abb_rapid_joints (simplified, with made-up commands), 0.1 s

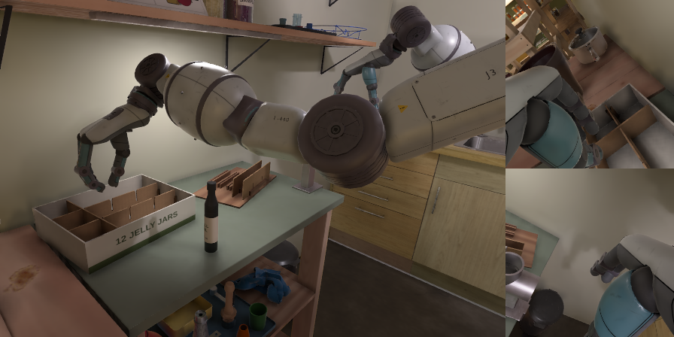R joints 82 35 -56 118 36 -98 62, 697 -59 273, 0 0 -100, 100 0 0, 119, tips 21 -14 152, 30 130 154, 6 130 155. L joints 74 30 -15 53 -12 -98 82, 841 656 132, -2 9 -100, 12 -99 -9, 15, tips 22 -40 153, 29 -76 155, 6 -76 154. Torso joints 465. Base. Camera 159 853 408, 69 -64 -34, -66 -75 5
T_ROB_R: MoveAbsJ [82.0,34.7,-56.3,118.2,36.4,-98.2,61.8], v10, fine, tool0;
T_ROB_R: g_MoveTo 119.0;
T_ROB_R: Set_thumb [21.3,-13.5,151.9];
T_ROB_R: Set_index [30.0,129.6,153.6];
T_ROB_R: Set_middle [5.7,130.2,154.5];
T_ROB_L: MoveAbsJ [74.1,30.3,-14.8,53.5,-11.6,-98.1,81.9], v10, fine, tool0;
T_ROB_L: g_MoveTo 15.0;
T_ROB_L: Set_thumb [21.8,-40.3,153.0];
T_ROB_L: Set_index [29.4,-75.8,155.0];
T_ROB_L: Set_middle [6.1,-75.5,154.2];
Set_torso [465.1];
Set_base [0.0,0.0,0.0];

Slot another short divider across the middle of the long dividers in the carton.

T_ROB_L: MoveAbsJ [69.7,29.8,-15.5,64.0,-9.8,-99.6,76.6], v500, fine, tool0;
T_ROB_L: g_MoveTo 15.1;
T_ROB_L: Set_thumb [21.7,-40.8,153.0];
T_ROB_L: Set_index [29.3,-75.9,154.9];
T_ROB_L: Set_middle [6.2,-75.1,154.3];
Set_base [0.2,0.1,0.0];
